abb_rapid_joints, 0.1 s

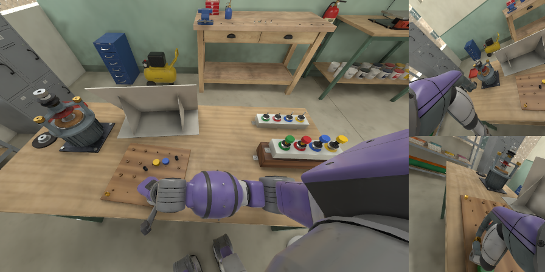R joints 40 17 -65 117 3 -73 46, 326 97 30, -8 15 -99, 88 48 0, 3, tips 18 33 106, 19 58 108, 6 44 68, -10 40 60. L joints 81 116 -30 127 106 -69 23, 339 382 429, 0 0 -100, -100 0 0, 96, tips 15 12 123, 21 -106 124, 4 -106 125, -12 -107 122. Torso joints 450. Base. Head -24 53. Camera 146 -30 566, 55 -25 -80, -41 -91 0
T_ROB_R: MoveAbsJ [39.6,17.1,-65.3,116.6,3.2,-73.3,46.0], vmax, fine, tool0;
T_ROB_R: g_MoveTo 2.5;
T_ROB_R: Set_thumb [18.0,33.3,106.3];
T_ROB_R: Set_index [18.9,58.0,107.8];
T_ROB_R: Set_middle [6.3,43.6,67.9];
T_ROB_R: Set_ring [-9.6,40.4,60.1];
T_ROB_L: MoveAbsJ [80.6,116.5,-30.4,127.5,105.6,-68.6,23.2], vmax, fine, tool0;
T_ROB_L: g_MoveTo 96.0;
T_ROB_L: Set_thumb [15.1,12.0,123.1];
T_ROB_L: Set_index [21.1,-105.7,124.2];
T_ROB_L: Set_middle [4.0,-106.2,125.3];
T_ROB_L: Set_ring [-12.5,-106.9,121.5];
Set_torso [449.7];
Set_base [0.0,0.0,0.0];
Set_head [-24.1,53.1];

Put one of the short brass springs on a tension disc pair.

T_ROB_R: MoveAbsJ [40.0,16.8,-64.9,118.2,3.8,-75.4,45.8], vmax, fine, tool0;
T_ROB_R: g_MoveTo 0.0;
T_ROB_R: Set_thumb [18.4,35.1,104.9];
T_ROB_R: Set_index [19.5,53.7,105.7];
T_ROB_R: Set_middle [6.3,43.6,65.4];
T_ROB_R: Set_ring [-10.0,41.5,58.0];
Set_base [-0.1,0.2,0.0];
Set_head [-24.2,53.1];
